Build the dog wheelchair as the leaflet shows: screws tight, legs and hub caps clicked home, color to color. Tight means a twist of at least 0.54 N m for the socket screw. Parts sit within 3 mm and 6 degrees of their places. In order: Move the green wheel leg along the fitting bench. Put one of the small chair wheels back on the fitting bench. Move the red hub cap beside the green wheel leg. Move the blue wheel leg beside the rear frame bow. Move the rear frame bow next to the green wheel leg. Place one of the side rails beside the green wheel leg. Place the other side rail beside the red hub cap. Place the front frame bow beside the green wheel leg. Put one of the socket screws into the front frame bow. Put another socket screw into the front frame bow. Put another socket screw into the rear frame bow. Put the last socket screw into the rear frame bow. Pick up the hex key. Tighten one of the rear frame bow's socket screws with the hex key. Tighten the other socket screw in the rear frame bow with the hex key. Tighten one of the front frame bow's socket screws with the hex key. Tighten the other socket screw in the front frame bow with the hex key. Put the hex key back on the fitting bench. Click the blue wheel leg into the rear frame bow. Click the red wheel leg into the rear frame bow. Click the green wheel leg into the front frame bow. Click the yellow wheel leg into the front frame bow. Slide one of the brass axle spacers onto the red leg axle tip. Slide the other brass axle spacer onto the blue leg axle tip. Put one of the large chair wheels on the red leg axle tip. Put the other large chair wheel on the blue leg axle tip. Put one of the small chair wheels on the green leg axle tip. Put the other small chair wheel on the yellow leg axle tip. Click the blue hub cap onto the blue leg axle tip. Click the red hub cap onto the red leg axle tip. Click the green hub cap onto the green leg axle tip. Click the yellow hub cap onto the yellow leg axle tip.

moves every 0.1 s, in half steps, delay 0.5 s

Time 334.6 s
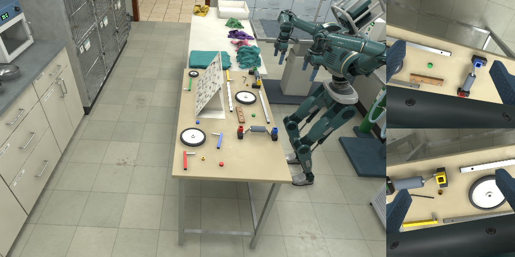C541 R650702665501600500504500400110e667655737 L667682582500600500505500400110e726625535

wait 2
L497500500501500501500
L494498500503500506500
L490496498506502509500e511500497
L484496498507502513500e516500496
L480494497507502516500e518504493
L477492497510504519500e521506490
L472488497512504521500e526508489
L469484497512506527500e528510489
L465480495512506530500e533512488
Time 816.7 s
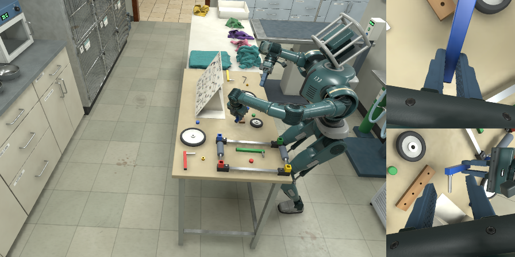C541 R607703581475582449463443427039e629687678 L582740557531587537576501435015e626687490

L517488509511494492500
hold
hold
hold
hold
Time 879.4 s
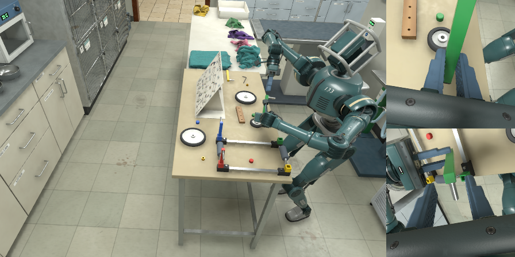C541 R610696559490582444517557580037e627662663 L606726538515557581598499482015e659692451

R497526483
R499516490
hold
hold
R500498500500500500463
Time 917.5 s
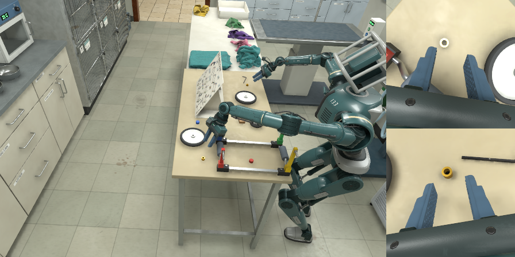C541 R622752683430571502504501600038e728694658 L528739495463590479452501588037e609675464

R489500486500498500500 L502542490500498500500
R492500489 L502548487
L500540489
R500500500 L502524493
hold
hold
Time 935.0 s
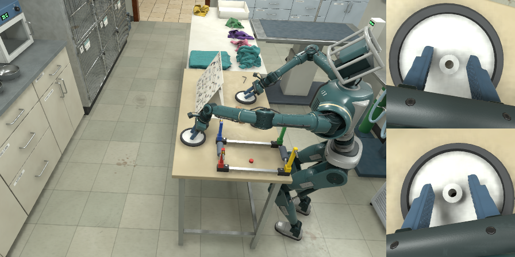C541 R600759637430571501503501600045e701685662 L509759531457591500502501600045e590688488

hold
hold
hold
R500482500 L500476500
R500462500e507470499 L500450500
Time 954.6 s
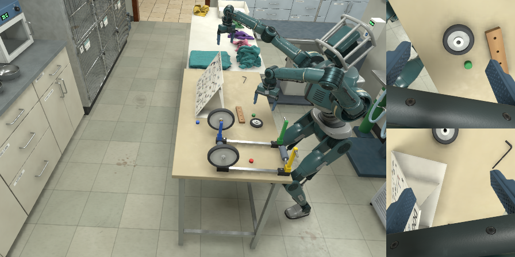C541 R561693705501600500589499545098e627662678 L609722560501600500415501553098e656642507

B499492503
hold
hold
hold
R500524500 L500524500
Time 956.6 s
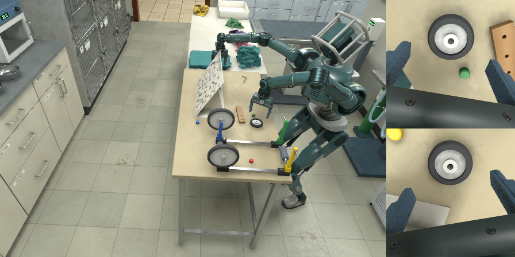C541 R558744711501600500588499547098e631683704 L608744568500600500414500551098e649650518

R499552501 L501552501
R499548501 L499548501e482532501
R500544500 L500544500e482538493
R500538500 L500538500
R500534500 L500534500
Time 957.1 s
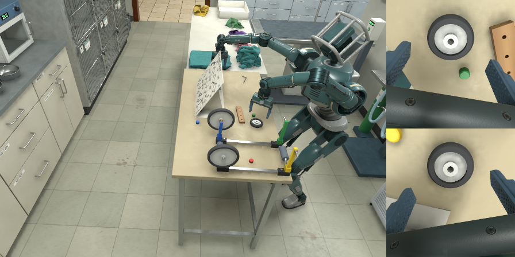C541 R558748711501600500588499547098e631684704 L608747568500600500414500551098e648652519

R500532500 L500532500e487526498
R500520500 L500520500
hold
R500500500
R500500500500500500460 L501500501500500500460
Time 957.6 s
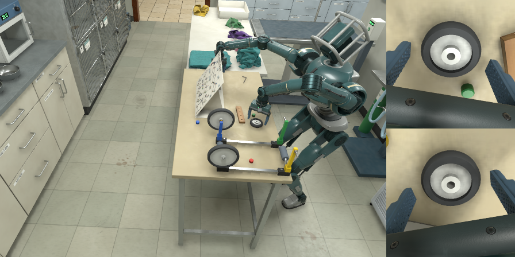C541 R557760711501600500588499547098e630689703 L608760568500600500414500551098e643660519

R500500500500500500460 L500500500500500500460
R500500500500500500460 L500500500500500500460
R500500500500500500460 L500500500500500500460
R500500500500500500490 L500500500500500500460
R500500500500500500490 L500500500500500500490
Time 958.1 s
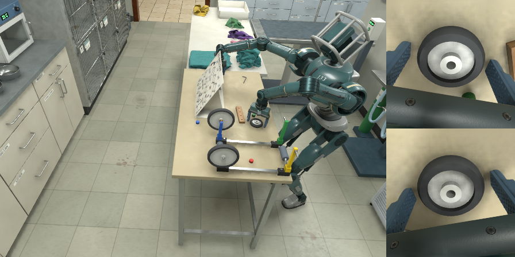C541 R557763711501600500588499547098e629690703 L609763568500600500414500551098e642662519

R500500500500500500490 L500500500500500500490
L500500500500500500490
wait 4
R500476500 L500484500
R501448499 L500466500501502499500
R503420494 L500454494504506499500
R503404492 L500454489509512497500
R502384484 L502460479518522496500
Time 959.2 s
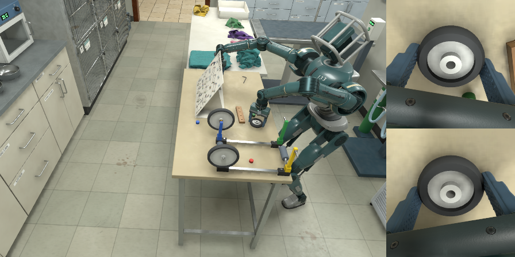C541 R557763711501600500588499547078e629690703 L609763568500600500414500551078e642662519

R505372479 L500468469527534496500
R506366477e500448489 L502470462533540496500
R505366479e496444479 L503470460534544498500
R503366480 L503468458537544501500
R506370477500498500500 L503468458537542503500
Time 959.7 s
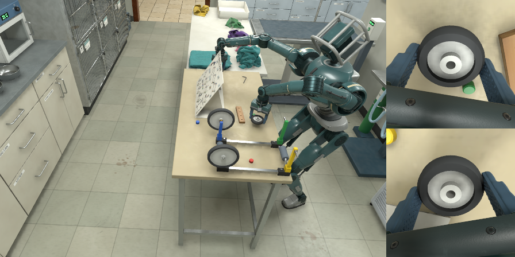C541 R558745710500600500588500547078e632682705 L609753567502600505418499557078e647659510

R507386470496490501500 L501466458538540508500
R508408462491478503500 L502466459538540510500
R509442449486462503500 L501466458538538513500
R512468438480450505500 L501466458539536518500
R515488429477442508500 L499464456541532522500
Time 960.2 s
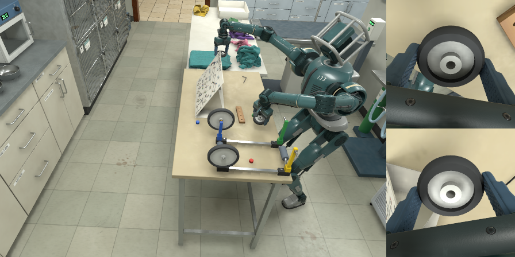C541 R558709704500600500588500547078e631668699 L609745556511594534445478580078e656671487

R518496424473436510500 L499464456539530523500
R518498421470434512500 L498464458539528526500
R517498420469436514500 L498466458539526532500
R517498420469436517500e507516513 L499464456538522536500
R518498418469438519500e506514511 L498464455536518537500
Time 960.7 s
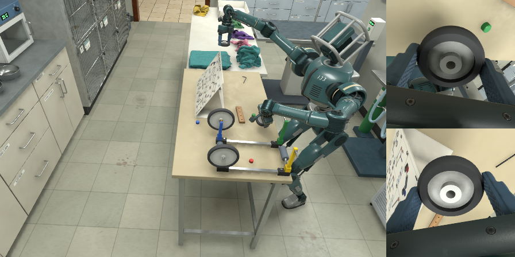C541 R561690691499599488569510572078e632664698 L610736544516578560479443579078e667683474

R521498418466440522500 L498464455535516539500
R519496420463442522500 L498464455535514541500
R520496417461444526500 L496464453532510544500e527512488
R521496415460446528500 L495466455529508547500
R522494417460450531500 L496464456526506550500
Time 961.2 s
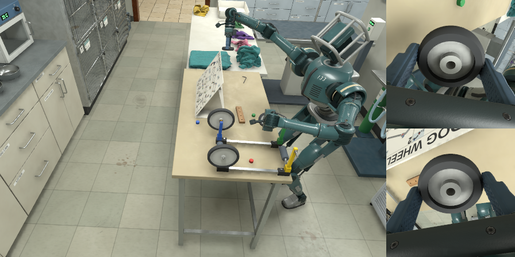C541 R566690669501592461513539591078e634668702 L610726532513557581516418555078e675691468

R521494415457452533500 L495466455523502550500
R520492414454456536500 L495466455522500551500
R521492413453458538500e497526503 L496466453520498553500
R521492415453464540500 L495468455516496551500
R521492413451468542500 L495468455513494554500
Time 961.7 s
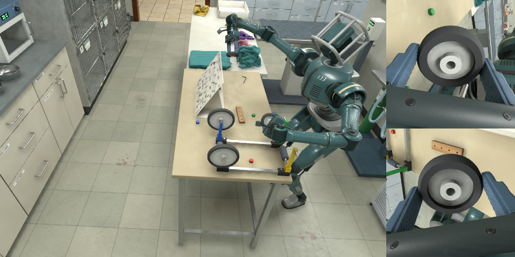C541 R572688646509574434457563565078e633675704 L609716520504534594555421527078e682696465

R521492413450474543500 L495468455511492554500
R521492410447478546500 L496468456508490554500
R521492413447484546500 L496472462506492547500
R520496414450488546500e482538484 L496476467505492540500
R518518424457492539500 L496484476504494530500
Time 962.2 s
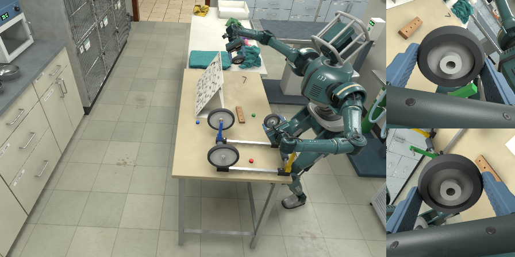C541 R578686623517546413419556514078e631683704 L607707507490516598586452516078e688699463

R516544434466494531500 L497488483504496521500
R512582449479498518500 L499494493503498511500
R508610459491500508500
R509616466
R509610472e496544482
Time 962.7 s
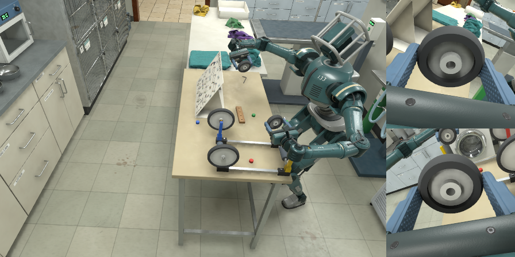C541 R584686598521508403403512480078e627694700 L606700496478502598597494522078e691701463

R506586480e496532484
R503558486e497522489
R502530493
R501510499
hold
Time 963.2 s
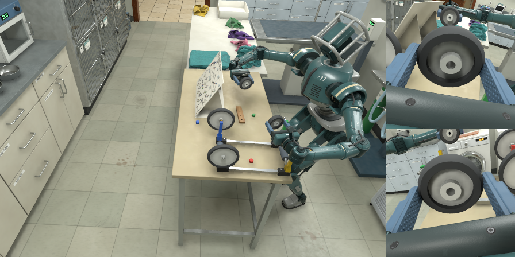C541 R587713586522500402402502478078e625709695 L606699496477500597597499523078e691702463

hold
hold
R500498500 B499501499
B499505497
L501500499 B498510495
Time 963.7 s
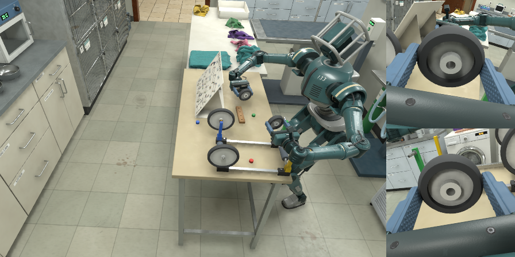C541 R587721585522501402402502478078e625712694 L606699496477500597597499523078e691702463

B497514494
B496518492
B495521490
B494525488
B494528486
B494530485
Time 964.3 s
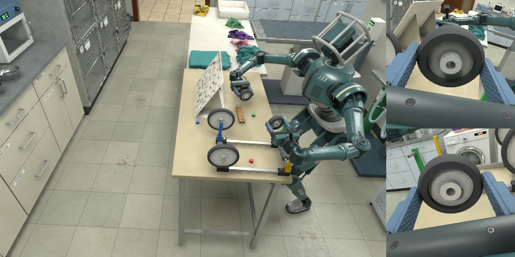C541 R589721583520501402402502480078e628712692 L607699493478500598598499522078e691702460

B493533484
B492535483
B492536482
B492537481
B492538481
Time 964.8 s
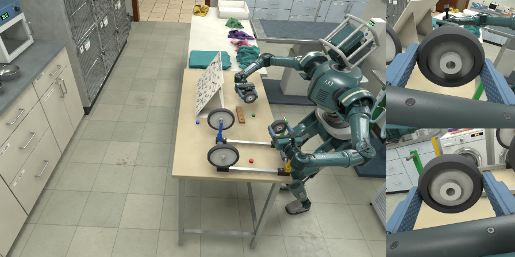C541 R594721576516501401401502484078e638712683 L608699486483500599599499517078e691702448

B492539481
B491539481
B491539481
B492537482
B493536483
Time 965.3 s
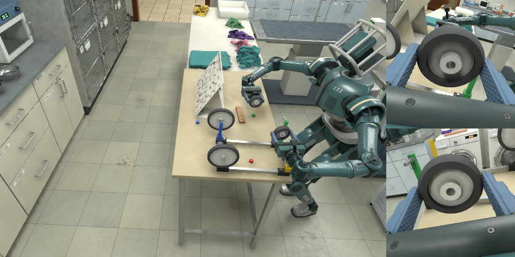C541 R603721564508501400400502492078e653712669 L609699473491500600600499509078e689702431

B493534483
B493531484
B493529486
B494526488
B495523489
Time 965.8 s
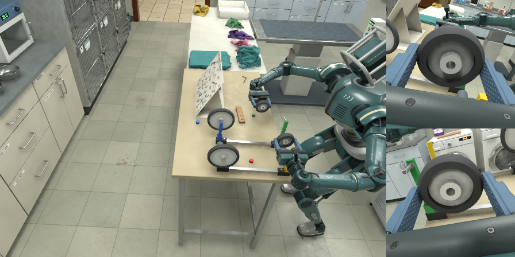C541 R609721553502501400400502498078e667712654 L610699462497500600600499503078e687702414

B496519490
B497516492
B497512494
B498508496
hold
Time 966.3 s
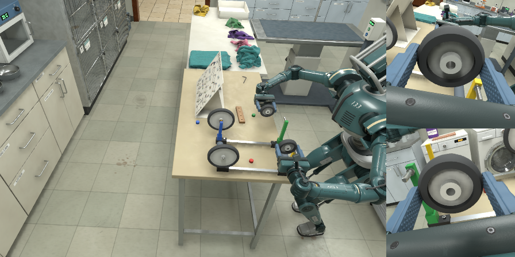C541 R613721545497501400400502503078e677712642 L610699454502500600600499498078e684702401

hold
hold
hold
hold
R499498501 L500524500
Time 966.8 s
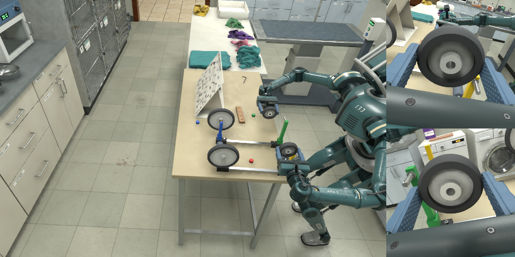C541 R615721542495501400400502505078e680712637 L610699451504500600600499496078e683702397

R497498503 L501552501
R497498500500498500500 L503578503
L503588503500498500500
L503578500
L503556500
L501528501
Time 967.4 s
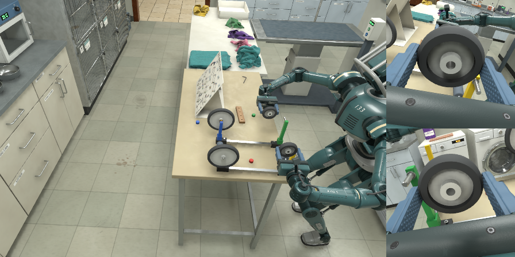C541 R615720542495501400400502505078e680712637 L610704451504500600600499496078e683703397

hold
hold
hold
R518500496 L520500503
R540498492 L540500506
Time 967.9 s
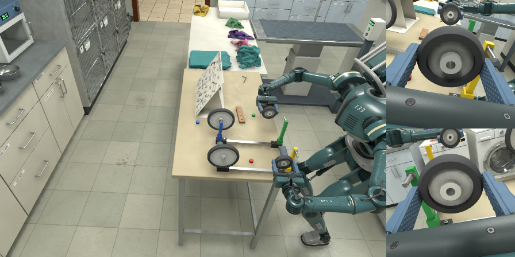C541 R614720542496501400400502504078e679712637 L611721451503500600600499497078e683709398

R560498487 L559498509
R567498485499500501500 L568498509
R562500487 L565500509
R551498487 L554498509499502501500
R530500485 L531500512
